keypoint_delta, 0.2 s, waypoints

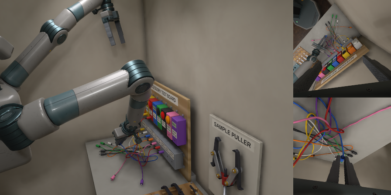R -187 610 1234, -38 71 59, -83 1 -55, 13. L -162 86 1395, 22 97 -7, 28 0 96, 128. Base. Camera 1572, -2 28 96, 100 6 0

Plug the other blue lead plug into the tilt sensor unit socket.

R505457482540495513555495539 L500500499501500501501500501 B500500500
